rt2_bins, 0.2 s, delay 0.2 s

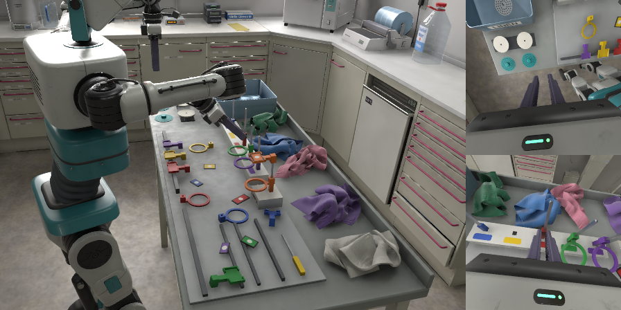R 559 -42 86, 67 -22 -71, -31 -95 0, 11. L 400 329 255, 0 0 -100, -31 -95 0, 24. Base. Camera -183 -1126 738, 48 73 -49, 85 -53 3

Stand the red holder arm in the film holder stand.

0 128 128 124 128 128 128 255 128 128 128 128 128 128 207 128 128 128
